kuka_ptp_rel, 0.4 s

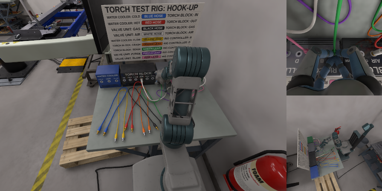R joints 0 11 14 127 -8 -5 -53, 710 -44 87, 70 1 -72, 50 71 49, 6, tips 0 -16 154, 18 0 156, 0 9 152, -8 0 151. Torso joints 578. Base. Head -6 49. Camera 17 156 688, 66 -7 -75, -10 -100 0

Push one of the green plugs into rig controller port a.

PTP_REL {A1 0.04, A2 0.19, A3 -3.39, A4 2.82, A5 -0.14, A6 0.52, A7 -0.12}
GRIP(15.4)
SET_thumb({thumb_x 0.0, thumb_y -16.3, thumb_z 5.8})
SET_index({index_x 23.7, index_y 0.0, index_z 10.8})
SET_middle({middle_x 0.0, middle_y 18.4, middle_z 8.8})
SET_ring({ring_x -18.3, ring_y 0.0, ring_z 8.9})
